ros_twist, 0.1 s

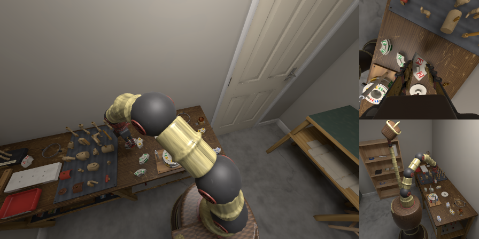R 524 406 995, 2 2 -100, 87 48 2, 39. Base. Head -13 52. Camera 51 180 1766, 59 -15 -79, -23 -97 0

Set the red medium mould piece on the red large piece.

twist: {linear: {x: -0.097, y: -0.193, z: 0.196}, angular: {x: 0.06, y: -0.06, z: 0.20}}
gripper: {position: 0.026}
cmd_vel: {linear: {x: 0.000, y: 0.000}, angular: {z: 0.00}}
head: {pan: 0.00, tilt: 0.00}
